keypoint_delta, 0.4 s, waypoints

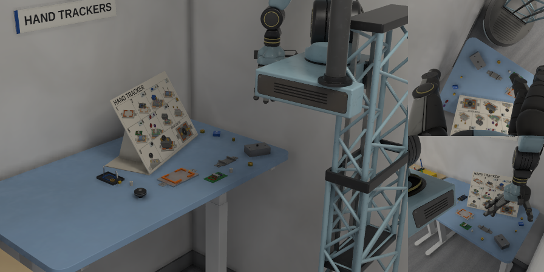R 248 686 2147, 0 100 0, -26 0 -97, 152, tips 0 -93 176, 30 125 157, 0 90 178, -30 125 157. Base. Camera 1791, 0 38 93, 100 0 0

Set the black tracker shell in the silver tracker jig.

R500599500t500500500i500500500r500500500 B500500500
